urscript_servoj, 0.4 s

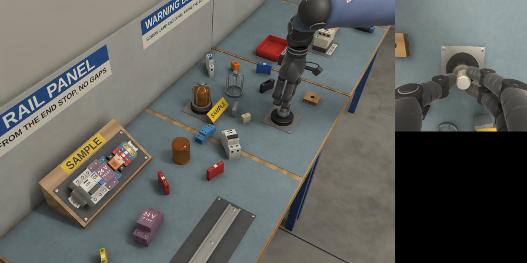R joints 133 26 -116 99 -79 37 43, 745 -115 84, 0 1 -100, -42 91 1, 12, tips 0 -17 176, 15 17 178, -15 17 177. Torso joints 397. Base. Camera 53 638 903, 61 -37 -70, -51 -86 0
servoj([2.3268, 0.4557, -2.0241, 1.7349, -1.3788, 0.6436, 0.7499])
rq_move(235)
set_thumb([0.000, -0.017, 0.176])
set_index([0.015, 0.017, 0.178])
set_middle([-0.015, 0.017, 0.177])
set_torso([0.397])
set_base([0.000, 0.000, 0.0000])

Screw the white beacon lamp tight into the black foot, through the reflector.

servoj([2.3234, 0.4617, -2.0161, 1.7414, -1.3814, 0.6422, 1.4779])
rq_move(255)
set_thumb([0.000, -0.007, 0.172])
set_index([0.015, 0.009, 0.175])
set_middle([-0.015, 0.010, 0.174])
set_base([0.000, 0.000, 0.0003])
